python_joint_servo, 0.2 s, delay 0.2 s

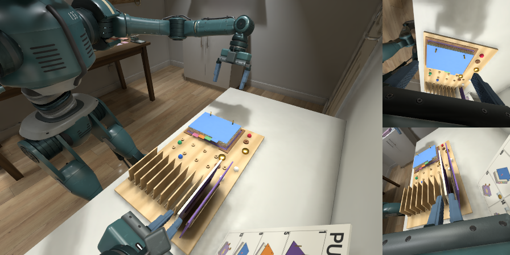R joints 68 50 -75 61 -44 71 -72, 563 -250 160, 9 83 -56, 93 -27 -24, 12. L joints 75 46 -66 62 97 -98 90, 545 317 192, -11 -36 -92, 96 -28 -1, 110. Torso joints 387. Base. Camera 664 -380 522, -30 72 -63, 93 37 -2
right.servo_j([1.180, 0.877, -1.308, 1.071, -0.769, 1.245, -1.249])
right.gripper.move(0.012)
left.servo_j([1.314, 0.807, -1.143, 1.085, 1.695, -1.713, 1.569])
left.gripper.move(0.110)
torso.move(0.387)
base.move(0.000, 0.000, 0.000)

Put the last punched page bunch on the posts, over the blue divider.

right.servo_j([1.154, 0.824, -1.329, 1.085, -0.777, 1.165, -1.244])
